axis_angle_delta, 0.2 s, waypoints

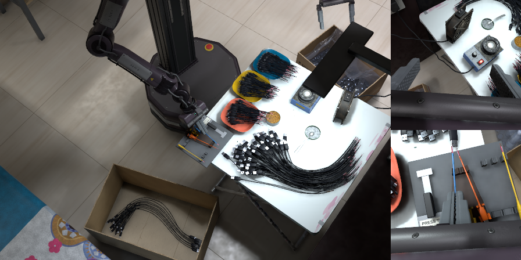R 425 -269 47, 55 2 -84, 5 -100 0, 1. L 522 357 282, 60 -34 -72, -49 -87 0, 110. Base. Camera 1133 -769 1794, -38 24 -89, 65 75 -7

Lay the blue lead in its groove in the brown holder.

right gripper: 0.0
base: 0.0 0.0 0.0
